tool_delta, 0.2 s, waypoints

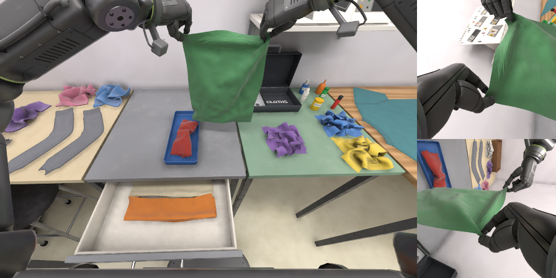R 151 111 450, -1 67 74, -100 3 -4, 0, tips 12 34 103, 15 45 104, 5 38 52, -9 36 47, -18 35 43. L -66 111 446, -1 75 66, -70 47 -54, 0, tips 13 -34 103, 14 -47 104, 5 -38 53, -9 -36 47, -18 -35 43. Base. Head 0 49. Camera 1267, 0 75 66, 100 0 0

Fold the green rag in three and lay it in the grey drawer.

R500500500t502511495i501489495m500500500r500500500l501499501 L500500500t501488495i502512495m500500500r500501500l500500501
